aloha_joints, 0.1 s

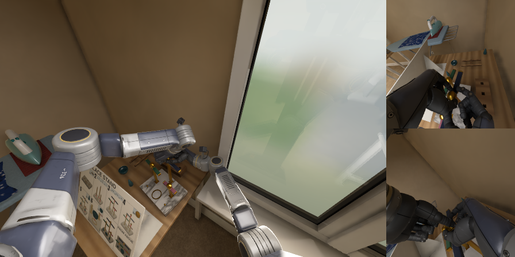R joints -17 36 -3 46 87 -48 -11, 574 162 981, -25 95 -21, 97 26 0, 18, tips 14 23 124, 15 70 126, 6 44 75, -10 40 66, -21 39 59. L joints 18 83 -102 74 58 -98 155, 572 166 985, 27 -7 -96, 1 -100 7, 9, tips 15 -29 124, 16 -63 125, 6 -43 72, -10 -40 63, -21 -39 57. Torso joints 672. Base. Head 4 39. Camera 121 7 1544, 77 6 -64, 7 -100 0
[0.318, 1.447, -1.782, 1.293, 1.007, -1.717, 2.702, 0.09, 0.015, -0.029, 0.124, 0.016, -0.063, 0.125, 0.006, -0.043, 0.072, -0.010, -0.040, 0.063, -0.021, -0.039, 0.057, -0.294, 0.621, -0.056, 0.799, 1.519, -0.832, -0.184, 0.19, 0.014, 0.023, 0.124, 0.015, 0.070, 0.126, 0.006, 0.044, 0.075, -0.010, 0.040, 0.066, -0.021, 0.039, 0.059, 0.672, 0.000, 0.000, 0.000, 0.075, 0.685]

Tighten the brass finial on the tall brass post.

[0.319, 1.447, -1.781, 1.294, 1.007, -1.717, 2.702, 0.00, 0.017, -0.052, 0.116, 0.020, -0.040, 0.116, 0.006, -0.043, 0.069, -0.010, -0.040, 0.060, -0.020, -0.039, 0.055, -0.294, 0.620, -0.056, 0.800, 1.519, -0.831, -0.183, 0.19, 0.015, 0.023, 0.124, 0.015, 0.071, 0.126, 0.006, 0.044, 0.075, -0.010, 0.040, 0.066, -0.021, 0.039, 0.060, 0.672, 0.000, 0.000, 0.000, 0.075, 0.685]
